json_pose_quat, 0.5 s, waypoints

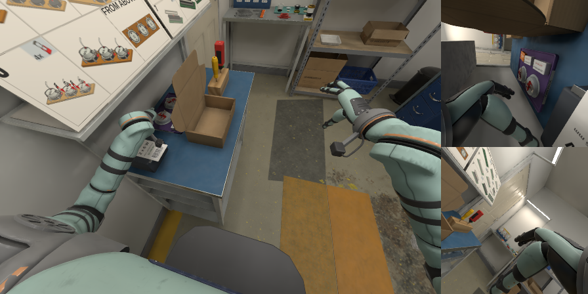R 528 -151 266, 60 21 -77, 72 26 64, 81, tips 13 -10 103, 18 89 104, 3 90 105. L 471 442 110, 10 63 -77, -99 0 -13, 81, tips 13 10 103, 18 -89 104, 3 -90 105. Base. Camera 139 22 563, 54 18 -82, 27 -96 -4
{"right": {"position": [0.528, -0.151, 0.266], "rotation": [0.198, 0.542, 0.768, 0.278], "gripper": 0.081, "thumb": [0.013, -0.010, 0.103], "index": [0.018, 0.089, 0.104], "middle": [0.003, 0.090, 0.105]}, "left": {"position": [0.471, 0.442, 0.110], "rotation": [0.276, -0.680, 0.651, 0.192], "gripper": 0.081, "thumb": [0.013, 0.010, 0.103], "index": [0.018, -0.089, 0.104], "middle": [0.003, -0.090, 0.105]}, "base": [0.000, 0.000, 0.000]}

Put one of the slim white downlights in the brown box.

{"right": {"middle": [0.003, 0.089, 0.105]}, "left": {"position": [0.597, 0.473, 0.059], "rotation": [0.191, -0.563, 0.793, 0.133], "middle": [0.003, -0.089, 0.105]}}
